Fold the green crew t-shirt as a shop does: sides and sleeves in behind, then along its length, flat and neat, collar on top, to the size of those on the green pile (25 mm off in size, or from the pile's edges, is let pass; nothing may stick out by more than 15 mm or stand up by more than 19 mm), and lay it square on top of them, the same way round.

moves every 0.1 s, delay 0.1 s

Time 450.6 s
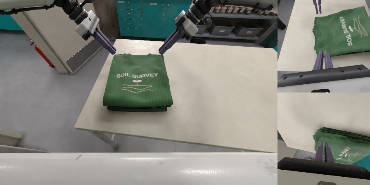C555 R527578368451587504499503400009e584511295 L469578368549587503499504400008e411511296 E500555

R492503497498500487500 L507503497498499512500
R492505498498500488500e478499506 L506505498498500512500
R494508498498500490500 L506506498499500511500
R496509499499500492500 L505507499499500509500
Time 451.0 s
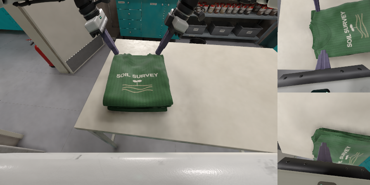C555 R524580367466594501499501400000e577509297 L472579367534594501499501400000e418509298 E500555

R497508499500500494500 L502508499499500506500e510505504
R499506500500500496500 L501507500500500504500e503507503
R500505500500500498500e499505502 L500505500e500504502
R500504500e503506502 L500503500e501501501
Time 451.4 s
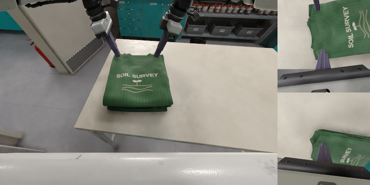C555 R523583366474596500499500400000e571510298 L472582367526597500499501400000e423510299 E500555

R500502500e502504501 L500502500
hold
L500500500
hold
hold
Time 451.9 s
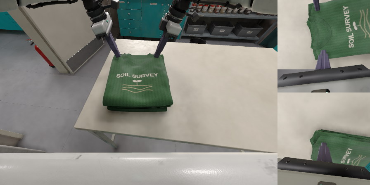C555 R523583366474596500499500400000e572511298 L472583367526597500499501400000e423510299 E500555

R500502501500500499500 L500502500
R500503501 L500504501499500500500
R500504500 L500505501
R501504501 L500504500
R500504500 L500504500
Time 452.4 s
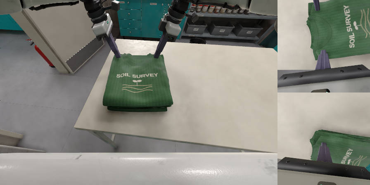C555 R523585367475597500499500400000e571512299 L473584367526597499499500400000e424511300 E500555

R499504500 L500504500
R500504500 L500504500
R500504500 L500504500
R500504500 L500504500
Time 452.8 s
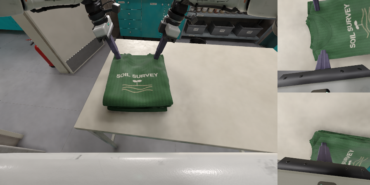C555 R523586367474597500499500400000e571512299 L473586367526597499499500400000e424512300 E500555

R500504500 L500504500
R500503500 L499504500
R500503500 L499504500
L500503500
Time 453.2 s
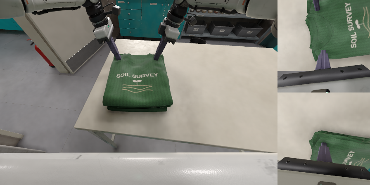C555 R523588367474597500499500400000e572513299 L472588367526597500499500400000e424513300 E500555

hold
R500501500
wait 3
R501500501 L500500502
R501501502 L500501503
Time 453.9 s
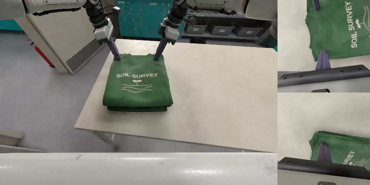C555 R523588367474597500499500400000e572513299 L472588367526597500499500400000e424513300 E500555

R501501503 L500501503
R501500503 L500500503501501501500
R501500504 L500500504
R501501504 L500500504500500500500
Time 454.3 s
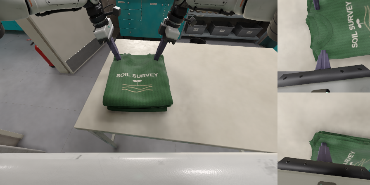C555 R523588368474597500499500400000e570514300 L473588369525597500498500400000e425514301 E500555

R501501503 L500501503
R501501503 L500501503
hold
hold
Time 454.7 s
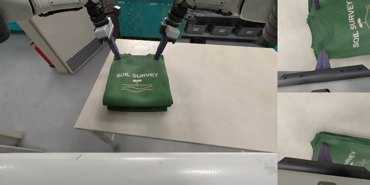C555 R524588369474597500499500400000e569515300 L473588370526597500498500400000e427515301 E500555

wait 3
R501501501 L500501501
R501502501 L500502501
L500503500500499500500
R500502500
R500503501 L499502501
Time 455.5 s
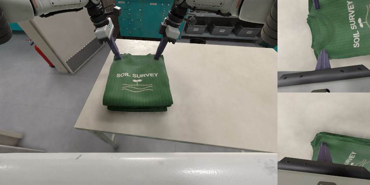C555 R524589369474597500499500400000e570515300 L472589370526597500499500400000e426515301 E500555

R501502502 L500502502
R501502503 L500502503
R501502504 L500502504
R501502504 L500502504
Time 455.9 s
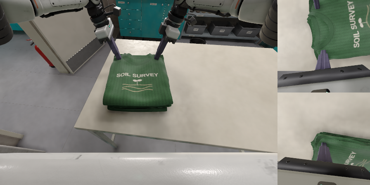C555 R524589370474597500499500400000e569516301 L472589371526597500499500400000e428516302 E500555

R502502504 L500502504
L500502503
R501502503 L500502503
R501502503500501500500
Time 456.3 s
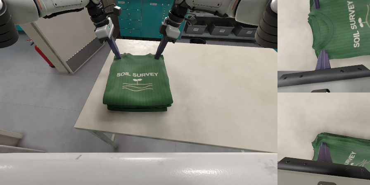C555 R525589371474597500499500400000e568517301 L472589372526597500499500400000e429517302 E500555

hold
R500502501500500500500
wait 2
R501503501 L500502503501501500500
R501504502500499500500 L500503504
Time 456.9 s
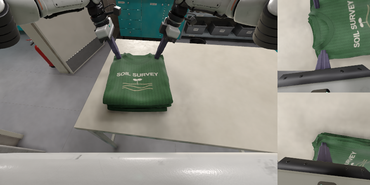C555 R525589371474597500499500400000e567517301 L472589372526597500499500400000e429517302 E500555

R501504503
R501503504 L500503503
R502503505 L500503505
R502504505 L500503505
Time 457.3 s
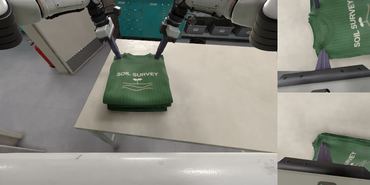C555 R525589372474596500499500400000e566519302 L472589373526597500499500400000e430518303 E500555

R502504504 L500502504
R502503503 L500503504
R502503503
R501503503 L500502503
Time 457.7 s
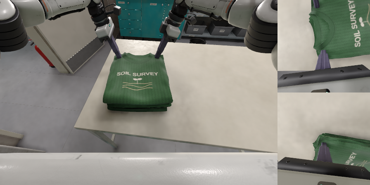C555 R526589373474596500499499400000e565520302 L472589374526597500499500400000e432519303 E500555

hold
hold
R501503502
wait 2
R501502502501500499500 L500501501
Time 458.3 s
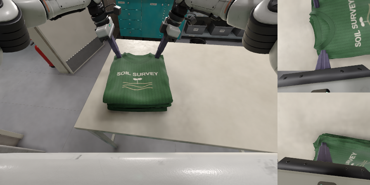C555 R526589373474596500499499400000e564520302 L472589374526597500499500400000e432519303 E500555

R501501502 L500500501500500499500
R501498502 L499497501
R501495501501500500500 L499494501
R501492500 L500492500
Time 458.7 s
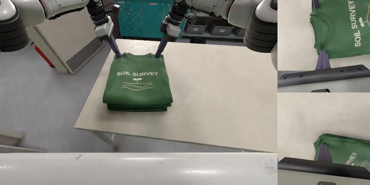C555 R526588373474597501499500400000e565519301 L472588374527596500499500400000e431518303 E500555

R501490499 L500490499
R503489498501500503500 L496489498500499497500
R505489496501500507500 L494489496501500493500
R507490494501500509500 L493490494501500491500
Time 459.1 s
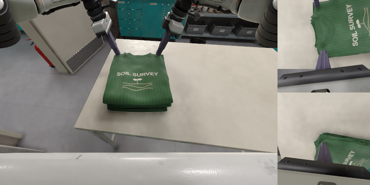C555 R527583372470595502499502400000e571515300 L470583373531595501499501400000e426515301 E500555

R508490493501500510500 L491491493501500490500
R510492491501500512500 L489492491501500489500
R511493490501500513500 L488493489501501487500
R513494488501499513500 L488494487501501486500
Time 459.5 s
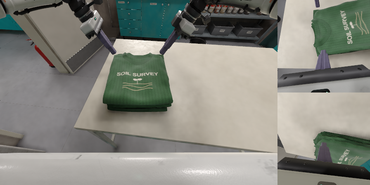C555 R532580369454589504499504400000e587514295 L466579369547588502499503400000e410514297 E500555

R513495487500499514500 L486496487500500486500
R513498486500499514500 L487497487500500487500
R513499487500499513500 L488499487500501488500
R512500487500500511500 L488500487500501488500
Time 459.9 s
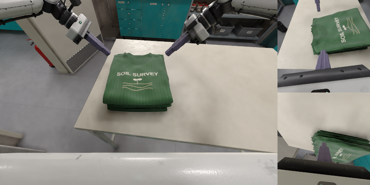C555 R537578363437577504499505400000e602519288 L460578364563577502499504400000e395519290 E500555

R511500487500500510500 L488500487500501489500
R510500488499499510500 L490501488499500490500
R509500490499499509500 L492500490499500492500
R507501493500500506500 L494501492500501494500
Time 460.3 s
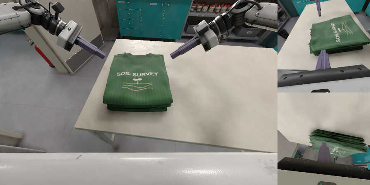C555 R542578357426567504499504400000e610524282 L455578358574567502499503400000e387524285 E500555

R504500495500500503500 L496500494500501496500
R502500497 L498500497
hold
hold
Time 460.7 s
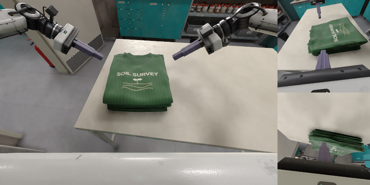C555 R543578356424565504499504400000e612525281 L454578357577564501499503400000e385525283 E500555

hold
R497500501 L501500501500499502500
R495499503499499498510 L503499503500499504510
R493498505498500495508 L506498504499500506508
R491497506498500492513 L508498506499500508513
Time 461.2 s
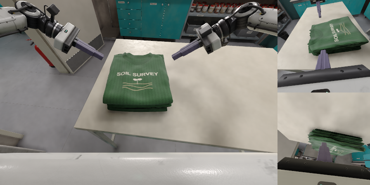C555 R542578357425567503499503400000e609524283 L455578358574567502499503400000e387523285 E500555

R490498506499500490500 L509498507499500510500
R488498508500501489519 L510498508499500511519
R488499508499501488500 L511498508499499511500
R488499507499500488527 L510500507499499512515
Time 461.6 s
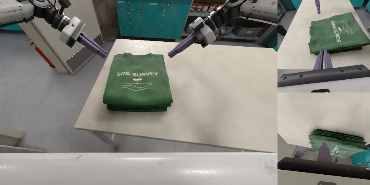C555 R537577360437577502499502400000e601518288 L460577361563578500499501400019e395517290 E500555

R487500508499500487500 L510501507499500513500e527483512
R487502507499500486520 L511501508499500514507
R487502507499500486500 L511502508499500514500
R488503507499500486503 L511503507499500514504
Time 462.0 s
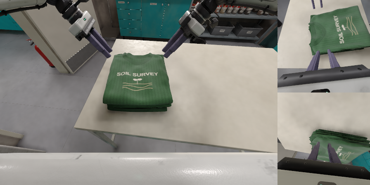C555 R532577363451587500499500400035e591513293 L464577364549587500499500400034e405512294 E500555

R489504507499500487500 L510504507499500513500
R491504506499500489500 L508504506499500511500
R493506505499500490500 L506506505499500510500
R494507504499499491500 L505507504499500509500
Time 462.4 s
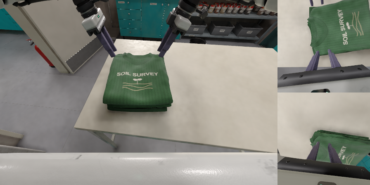C555 R527579366471596498499497400038e573511298 L468579367529596498499498400038e423510299 E500555

R495508503499499492500 L504508503499500508500
R497508503500500494500 L503508502499501506500
R498508502500500497500 L502508502500501503500
R499506501500500498500 L500507501500500502500
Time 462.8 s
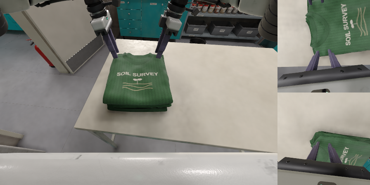C555 R525582367481598496499496400038e565514300 L470582368519598496499496400038e430512301 E500555

R500505500 L500505500
R500503499 L500503500
R500502500
L500500500
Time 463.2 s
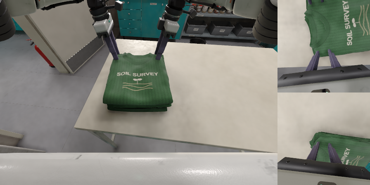C555 R525584367482598496499496400038e564514300 L470584368517598496499496400038e430513301 E500555

hold
hold
R501502499 L500502500501500500500
R501504499501501500500 L501504499
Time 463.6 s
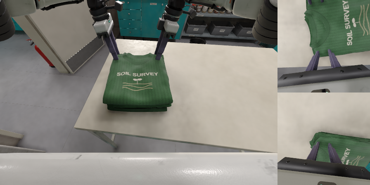C555 R525585367482598496499496400038e565514300 L470585368517598497499497400038e430513301 E500555

R501506499 L501505499
R501506500 L500506499
R501506500 L500507500
R500505500 L500506500
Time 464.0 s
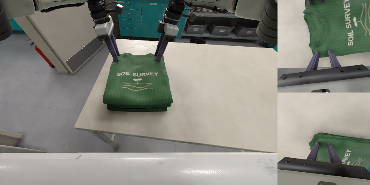C555 R525587367482598497499497400038e566514300 L470587368517598497499497400038e429513301 E500555

R500505499 L500504499
R500504499 L500503499
L500502500
hold
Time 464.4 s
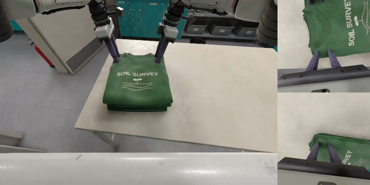C555 R525589367482598497498497400038e567515300 L470589368517598497499497400038e429514301 E500555

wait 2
R499501500 L500501500
R499502500 L500502500
R499503500
R500503500 L500502500
hold
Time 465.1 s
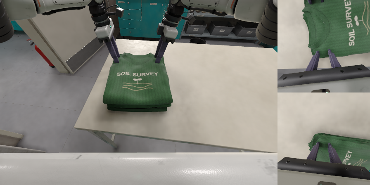C555 R525589367482598498498497400038e567515300 L470589368517598497499497400038e429514301 E500555

R499503500 L501502500
R499503500500500500493 L501502500500500500492
hold
L500502500
R499504500499500500504 L500503500
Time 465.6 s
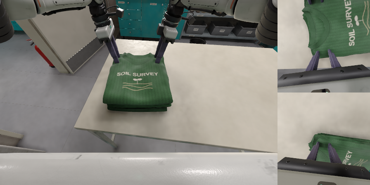C555 R525589367483598498498497400037e567515300 L470589368517598497499497400038e429514301 E500555

hold
hold
R500503500500500501495 L500502501500500500496
R500503499 L500502500
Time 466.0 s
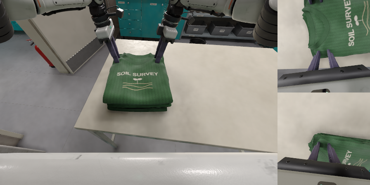C555 R525589367483598497498497400032e566516301 L470589368517598497499497400027e429514302 E500555

R500503498500500500490 L501502499500500500494
R499503497 L500502498
R499503497500500500490 L500503498500500500495
R500503498500500500493 L500503498
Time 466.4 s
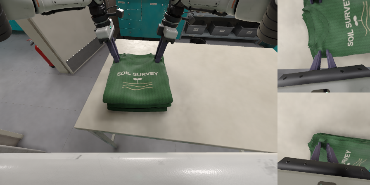C555 R525589366482598497498497400023e568514300 L470589367517598497499497400017e428513301 E500555

R500504498500500500490 L500502498500500500494
R500504498 L500503498
R501503497499500500495 L500503498500500500497
L500503498
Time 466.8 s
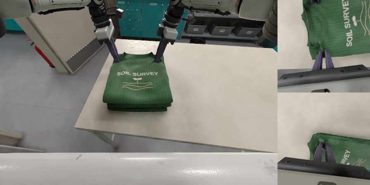C555 R525589365482598498498498400007e569513300 L470589366517598497499497400008e426512301 E500555

R500504498499500500497 L500504498499500500497
R501503497 L500504498
R501503497 L500503498500500500500
L500503498
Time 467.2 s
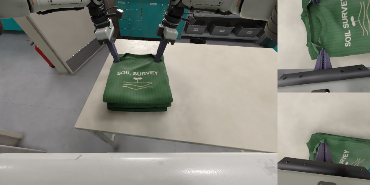C555 R525589365482598498498497400003e570513299 L470589365517598497499497400003e426512300 E500555

R501503497 L500504498
L500503498
hold
R500504499
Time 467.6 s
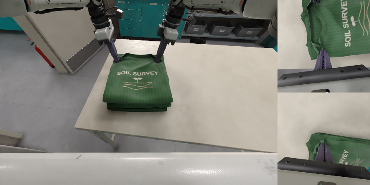C555 R525589364482598498498497400003e570513299 L470589365518598498499498400003e425511300 E500555

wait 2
R501502498499499500500 L500502498498501500500
R501501498 L500500498
R501499499 L500498500
R501496500 L500495501
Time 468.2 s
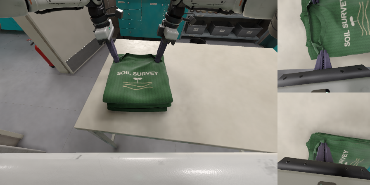C555 R525589364482598497499497400003e570512299 L470589364518598496499496400002e426512300 E500555

R502494502 L500494501
R502494503 L500494502
R502496504 L500496503
R503498505 L500497504
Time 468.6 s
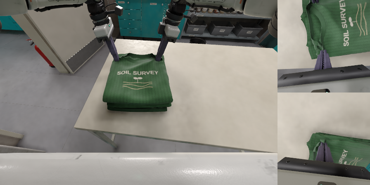C555 R525586364482598497499496400003e569512299 L470586365518598496499496400002e427511300 E500555

R503499505 L499499504
R503500504 L499500503
R502500503
R502500503 L500501502
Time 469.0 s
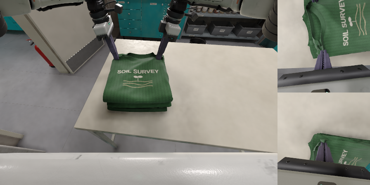C555 R526586366482598496499496400003e568514300 L470586366518598496498496400002e428512301 E500555

hold
hold
hold
hold
R501500500500500499511 L500500500500500501512
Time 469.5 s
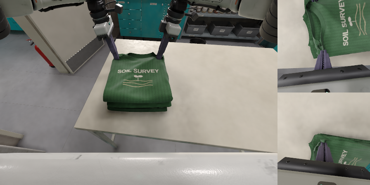C555 R527586367482598497499496400003e568514300 L470586367518598496498496400002e428513301 E500555

R501500501500500499519 L500500501500499501520
R500500502 L500500502
R499500503500500500523 L499500503500500500530
R499500504 L500500504
